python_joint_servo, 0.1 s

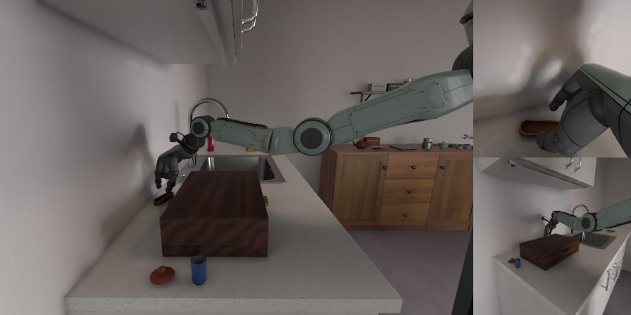R joints 18 60 39 -1 -58 30, 910 -232 55, 21 23 -95, 75 -66 0, 25, tips 20 25 149, 20 87 150, 8 53 90, -13 48 80. Torso joints 620. Base. Camera 628 582 354, 3 -97 -23, -100 -3 0
arm.servo_j([0.310, 1.039, 0.687, -0.017, -1.015, 0.523])
arm.gripper.move(0.025)
arm.move_thumb(0.020, 0.025, 0.149)
arm.move_index(0.020, 0.087, 0.150)
arm.move_middle(0.008, 0.053, 0.090)
arm.move_ring(-0.013, 0.048, 0.080)
torso.move(0.620)
base.move(0.000, 0.000, 0.000)

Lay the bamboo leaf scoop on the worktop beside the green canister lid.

arm.servo_j([0.310, 1.038, 0.674, -0.017, -1.002, 0.524])
arm.move_thumb(0.020, 0.026, 0.149)
